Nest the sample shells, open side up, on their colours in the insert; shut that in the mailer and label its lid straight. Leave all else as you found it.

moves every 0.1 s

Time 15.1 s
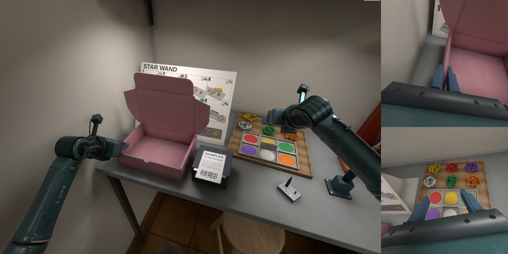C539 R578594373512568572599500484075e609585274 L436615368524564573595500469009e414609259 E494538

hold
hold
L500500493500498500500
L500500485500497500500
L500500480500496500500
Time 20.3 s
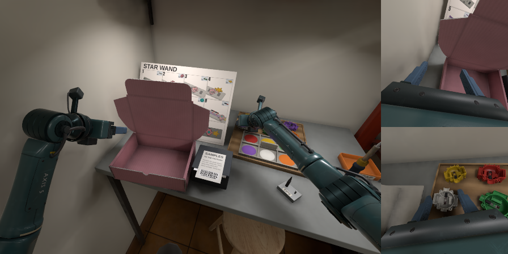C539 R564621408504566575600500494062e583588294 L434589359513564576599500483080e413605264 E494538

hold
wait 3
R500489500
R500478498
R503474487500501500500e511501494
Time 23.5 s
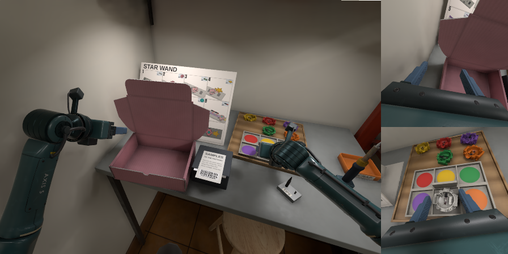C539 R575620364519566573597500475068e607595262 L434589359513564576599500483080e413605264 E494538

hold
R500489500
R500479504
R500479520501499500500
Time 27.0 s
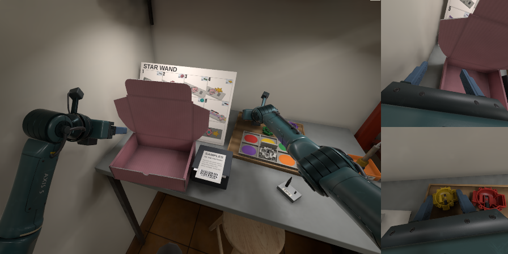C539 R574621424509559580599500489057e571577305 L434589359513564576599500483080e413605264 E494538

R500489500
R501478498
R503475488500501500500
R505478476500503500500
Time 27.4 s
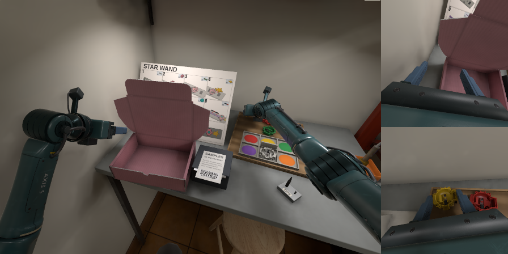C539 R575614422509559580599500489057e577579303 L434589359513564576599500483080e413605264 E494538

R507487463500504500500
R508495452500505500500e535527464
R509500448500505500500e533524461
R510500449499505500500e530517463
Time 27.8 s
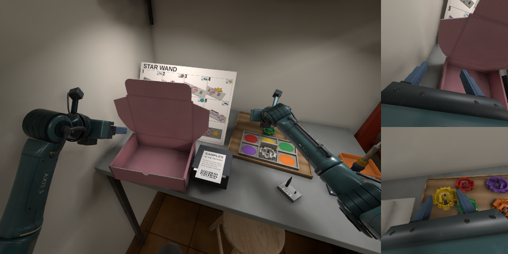C539 R577610406514559580599500483057e592589288 L434589359513564576598500483080e413605264 E494538

R509501450499505500500
R508502453500505500500
R507503462500504500500
R505505473
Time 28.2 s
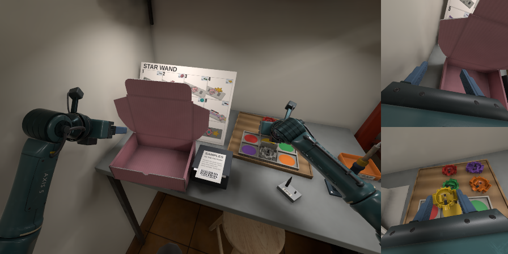C539 R581611383520558579597500476057e603592274 L434589359513564576598500483080e413605264 E494538

R503504487 L500500500
R501502496
hold
hold
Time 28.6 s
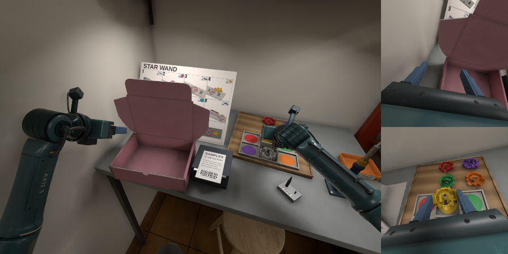C539 R582611380520559578597500475057e605592271 L434589359513564576599500483080e413605264 E494538

R500506500
R500512499
R501515498
R501513499
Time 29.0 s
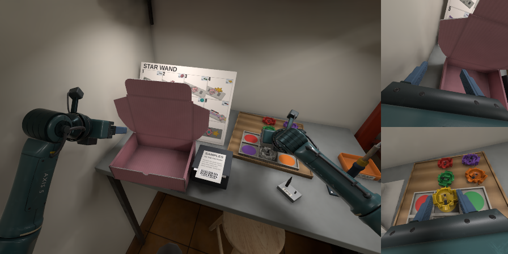C539 R582616380520559578597500475057e604593270 L434589359513564576599500483080e413605264 E494538

R500511500
R500509500
R500506499
R500503499500500501510
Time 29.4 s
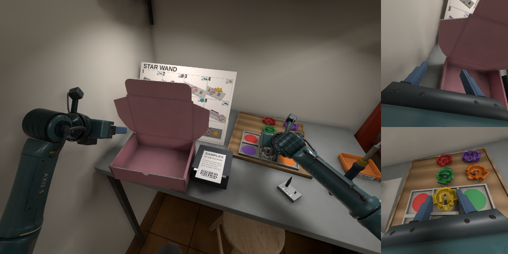C539 R582619380520559578597500475057e604594269 L434589359513564576599500483080e413605264 E494538

R500503500499500500506
R500502500
hold
hold
hold
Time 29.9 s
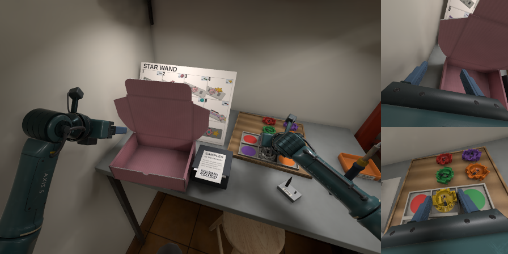C539 R582620379520559578597500475063e604594269 L434589359513564576599500483080e413605264 E494538

R500491500
R501482502500500500503e501497503
R505479513
R509483525500499500503
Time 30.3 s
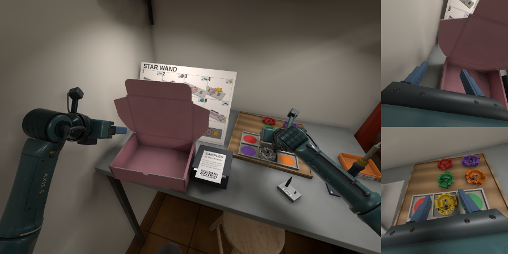C539 R583614382520559578597500475066e604593272 L434589359513564576599500483080e413605264 E494538

R513490536
R515497541500499500503
R516500543
R516501543500499501500
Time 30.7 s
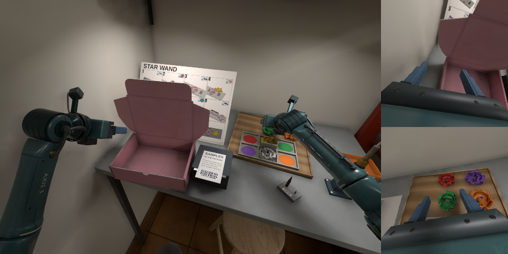C539 R589611398519560578597500476072e598588283 L434589359513564576599500483080e413605264 E494538

R515504542
R514508538500499500500
R511509529
R508508520501500500503
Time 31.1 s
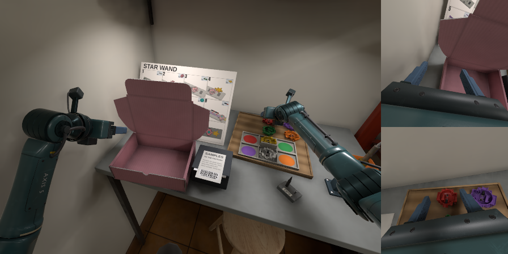C539 R595614413518560578597500477072e589581296 L434589359513564576599500483080e413605264 E494538

R504506510501500500500
hold
hold
hold
hold
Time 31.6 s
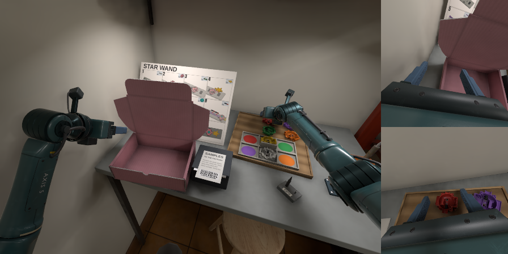C539 R596615417518560578597500478075e587580298 L434589359513564576599500483080e413605264 E494538

hold
R500506500
R500511500
R499513500
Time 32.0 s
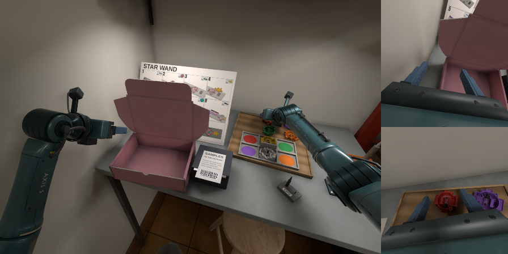C539 R596618417518560578597500478075e586580298 L434589359513564576599500483080e413605264 E494538

R500511500
R500507500
R500503501
R500501501
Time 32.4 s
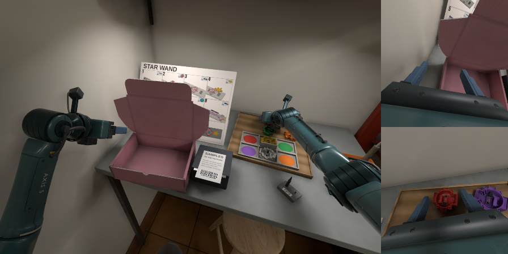C539 R596621417518560578597500478075e584580299 L434589359513564576599500483080e413605264 E494538

R500500500
hold
R500500500500500500472
R500500500
hold
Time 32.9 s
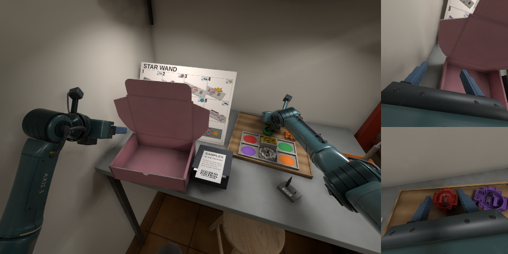C539 R596621417518560578597500478064e584580299 L434589359513564576599500483080e413605264 E494538

hold
hold
hold
R500490500
R498481498
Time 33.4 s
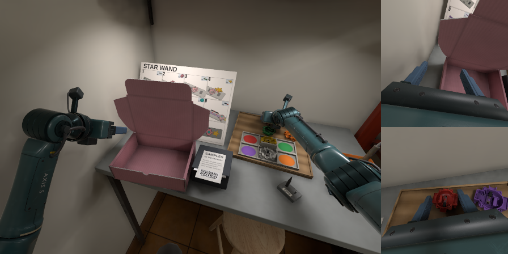C539 R596621417518560578597500478062e585580298 L434589359513564576599500483080e413605264 E494538

R490478490500498500500
R481482480500497500500e517514481
R473489472500495500500
R467496467500494500500
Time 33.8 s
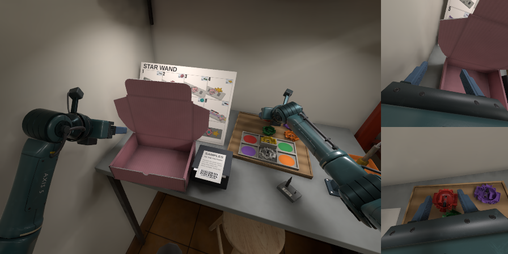C539 R589612409515559579598500482062e592585291 L434589359513564576599500483080e413605264 E494538

R464501465499494500500
R464501465499494500500
R466502466500494500500
R468503468500495500500
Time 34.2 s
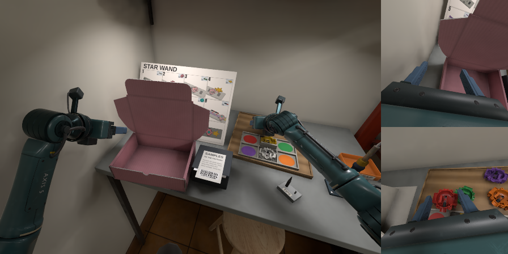C539 R573612395508559580600500490062e598591281 L434589359513564576599500483080e413605264 E494538

R475505475
R483506483e498509491
R491505492500499501500e497507495
R497502497
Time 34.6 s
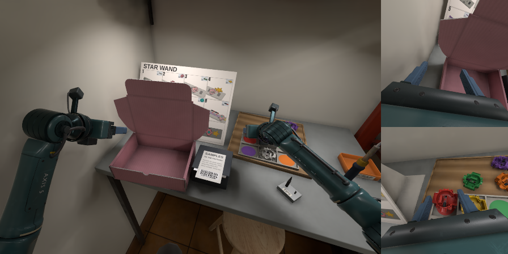C539 R566614387506559580600500493062e598594277 L434589359513564576599500483080e413605264 E494538

hold
R500500500
R500501500
R498505500
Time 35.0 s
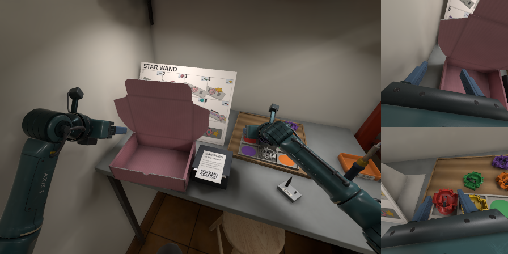C539 R565614387505559580600500493062e598594277 L434589359513564576599500483080e413605264 E494538

R496510500
R496512500
R498511500
R500506500
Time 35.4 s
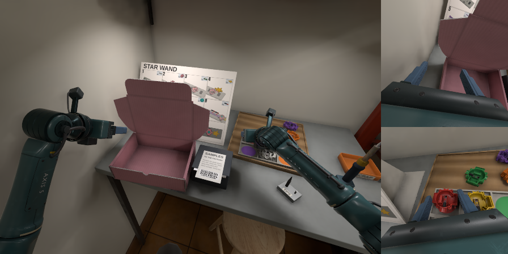C539 R564619387505559580600500493062e597596276 L434589359513564576599500483080e413605264 E494538

R500503500500500500510
R500501500500500500506
hold
hold
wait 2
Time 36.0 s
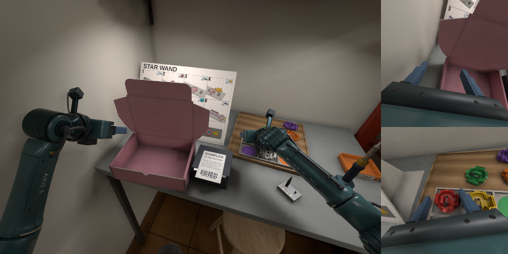C539 R564619387505559580600500493068e597596276 L434589359513564576599500483080e413605264 E494538

R501491500
R504482502
R518482507500503500500
R532489513499505500503
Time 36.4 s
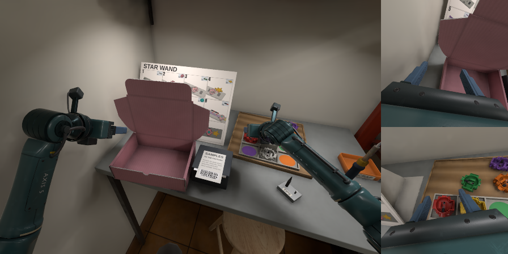C539 R568614388507559580600500492068e598593278 L434589359513564576599500483080e413605264 E494538

R541496517499506500500
R545500518500507500500e503493505
R546503518500507500500
R546503518500507500500
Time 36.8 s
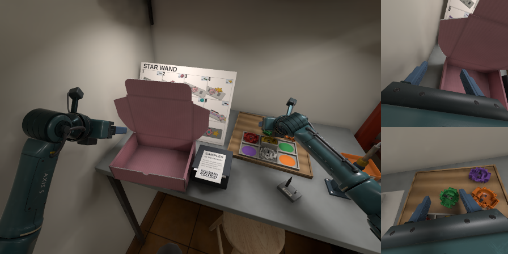C539 R586614395514560579598500482071e600589280 L434589359513564576599500483080e413605264 E494538

R547502518500508499500
R546503518500508499503
R544503518500507500500
R542503517500506500500
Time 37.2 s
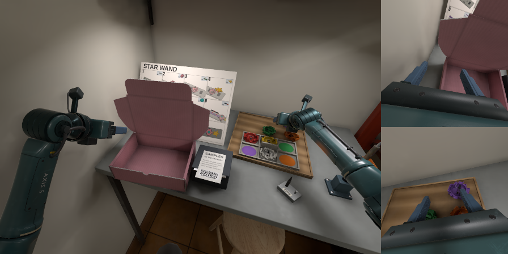C539 R609615404524561576595500470074e599585286 L434589359513564576599500483080e413605264 E494538

R536502513500505500500
R527501510500504500500
R514500506500503500500
hold
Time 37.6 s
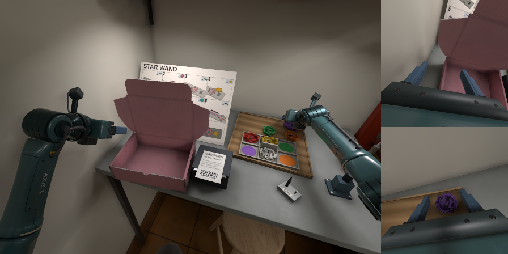C539 R618615407527561575594500465074e597580291 L434589359513564576599500483080e413605264 E494538

hold
hold
hold
R500506500
R500512500
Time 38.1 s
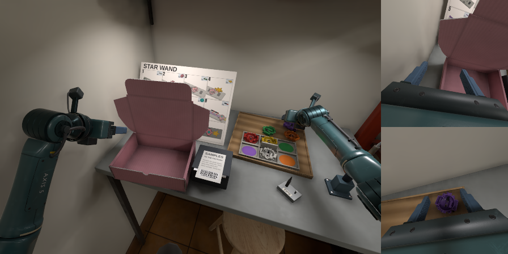C539 R618616407528561575594500465074e597580291 L434589359513564576599500483080e413605264 E494538

R500513500
R501511499
R500507499
R500503500
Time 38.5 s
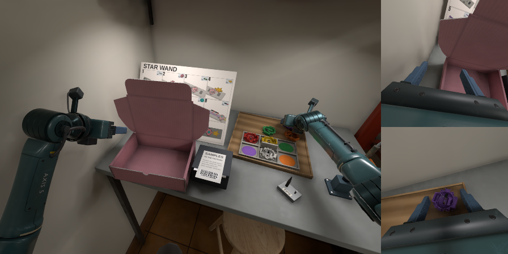C539 R618621407528561575594500465074e596582291 L434589359513564576599500483080e413605264 E494538

hold
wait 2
R500500500501500500473
hold
hold
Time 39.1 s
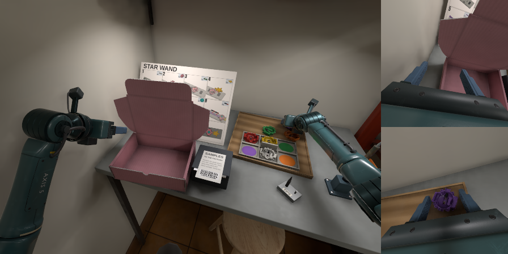C539 R618621407528560575594500465064e596582291 L434589359513564576599500483080e413605264 E494538

hold
hold
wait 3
R499489500
R497477499
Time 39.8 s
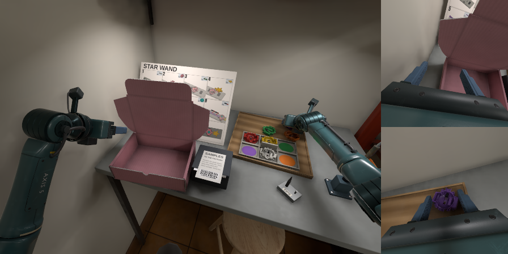C539 R618619407528560575594500465062e596582291 L434589359513564576599500483080e413605264 E494538

R488473492499498500500e510502491
R476478484499496500500e513507483
R464488476500494500500e515511477
R457496472500492500500e514512475
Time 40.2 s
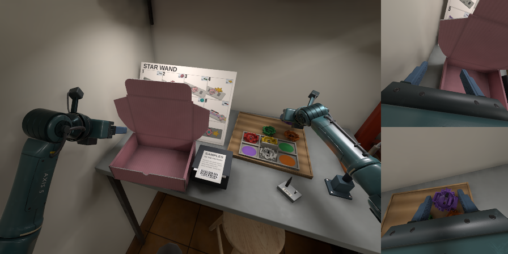C539 R609610401524560576595500470062e602584284 L434589359513564576599500483080e413605264 E494538

R454501470500492500500
R453502470500492500500
R452502469499492500500
R453501469499492501500
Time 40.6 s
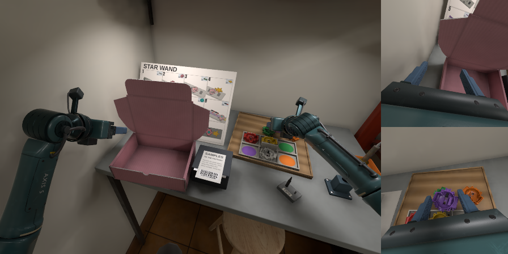C539 R588610388515560579598500482062e606588275 L434589359513564576599500483080e413605264 E494538

R453501469500492500500
R453501469500491500500e499510488
R453502470499491500500
R456504472499492501500
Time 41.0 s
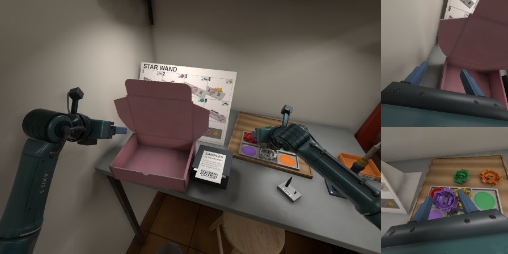C539 R571610377506560580600500492062e606592269 L434589359513564576599500483080e413605264 E494538

R466509478
R478512486
R489509493500499500500
hold
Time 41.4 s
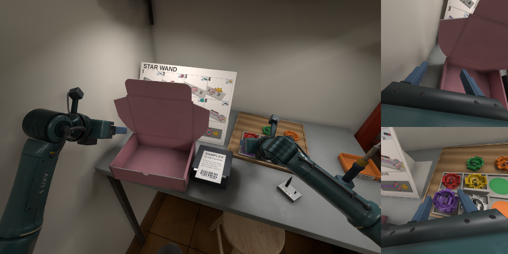C539 R558614369502560580600500498062e604595267 L434589359513564576599500483080e413605264 E494538

hold
hold
R500505502
R501510503
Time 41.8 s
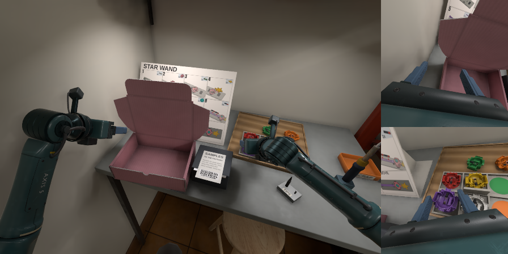C539 R558615369501560580600500498062e604595267 L434589359513564576599500483080e413605264 E494538

R500512502
R500510500
R500506500
R500503500500500500510
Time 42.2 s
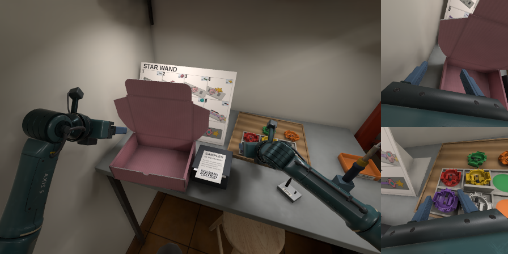C539 R558619369501560580600500498062e603596267 L434589359513564576599500483080e413605264 E494538

R500502500500500500506
R500501500
hold
hold
hold
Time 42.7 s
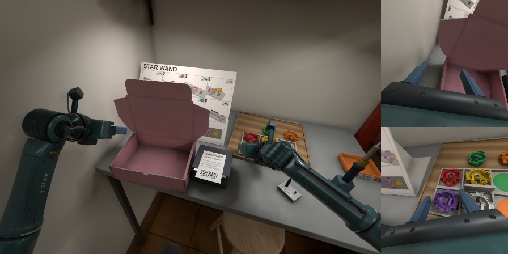C539 R558619369501560580600500498068e603596266 L434589359513564576599500483080e413605264 E494538

R500490500
R502481502500501500500
R511479511500503500500e500495509
R521485521499505500503e498494512
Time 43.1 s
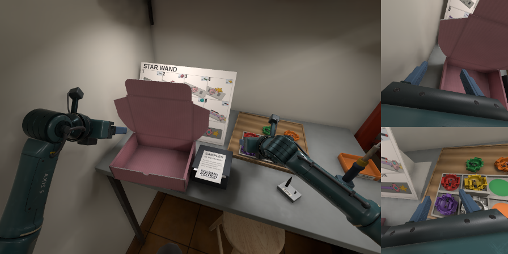C539 R560613371503560580600500496068e604595269 L434589359513564576599500483080e413605264 E494538

R530492529499506500500e497493515
R534497533499507500500
R535500534499507500500
R535501534499507500503
